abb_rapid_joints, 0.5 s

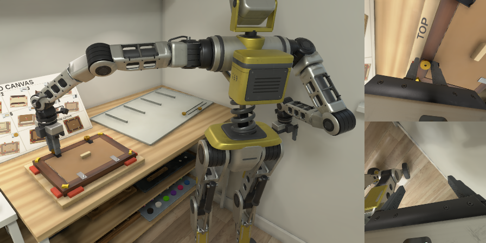R joints -52 12 5 135 0 -85 0, 112 -308 -15, -1 -20 -98, 11 -97 20, 110. L joints 79 102 -132 52 131 -53 69, 86 739 63, 0 0 -100, -72 -69 0, 31. Torso joints 485. Base. Camera -826 439 637, 86 -20 -46, -21 -98 4
T_ROB_R: MoveAbsJ [-52.1,11.7,5.3,134.9,-0.1,-84.8,-0.3], vmax, fine, tool0;
T_ROB_R: g_MoveTo 110.0;
T_ROB_L: MoveAbsJ [78.9,101.9,-132.0,51.7,131.0,-53.3,68.5], vmax, fine, tool0;
T_ROB_L: g_MoveTo 30.9;
Set_torso [484.8];
Set_base [0.0,0.0,0.0];

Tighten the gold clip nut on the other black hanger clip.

T_ROB_L: MoveAbsJ [74.2,101.5,-129.6,52.2,133.5,-52.2,97.5], vmax, fine, tool0;
T_ROB_L: g_MoveTo 0.0;
